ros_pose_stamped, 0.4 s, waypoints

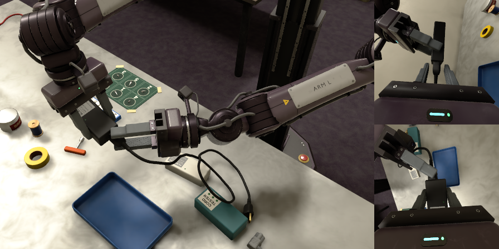R 702 -190 246, -5 23 -97, 95 -29 -11, 48. L 706 -139 234, 61 -79 1, -15 -13 -98, 38. Camera 1049 193 780, -59 -32 -74, -47 88 0
right_pose: {position: {x: 0.7015, y: -0.1899, z: 0.2461}, orientation: {x: -0.800, y: -0.588, z: -0.049, w: 0.105}}
right_gripper: {position: 0.0478}
left_pose: {position: {x: 0.7065, y: -0.1393, z: 0.2339}, orientation: {x: -0.292, y: 0.640, z: -0.693, w: 0.159}}
left_gripper: {position: 0.0383}

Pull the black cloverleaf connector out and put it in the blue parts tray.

right_pose: {position: {x: 0.7015, y: -0.1902, z: 0.2471}, orientation: {x: -0.801, y: -0.588, z: -0.049, w: 0.105}}
right_gripper: {position: 0.0378}
left_pose: {position: {x: 0.7061, y: -0.1396, z: 0.2344}, orientation: {x: -0.291, y: 0.639, z: -0.694, w: 0.158}}
left_gripper: {position: 0.0003}
